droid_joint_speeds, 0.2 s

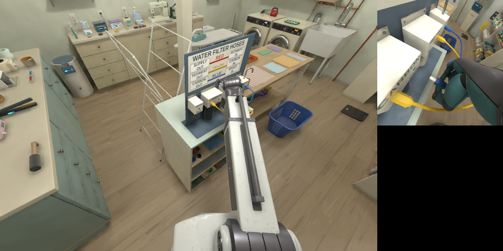R joints 3 100 93 -15 -77 60, 699 -56 1091, 7 27 -96, 53 -83 -20, 0, tips 19 35 105, 19 58 104, 7 33 70, -8 28 64, -17 31 56. Torso joints 704. Base. Head 0 49. Camera 32 171 1682, 66 0 -75, 0 -100 0

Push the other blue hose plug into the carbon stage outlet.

[-0.01, 0.00, 0.009, 0.05, 0.07, -0.07, 1.00, 0.000, 0.000, 0.000, 0.000, 0.000, 0.000, 0.000, 0.000, 0.000, 0.000, 0.000, 0.000, 0.000, 0.000, 0.000, 0.000, 0.000, 0.000, 0.00, 0.00, 0.00]
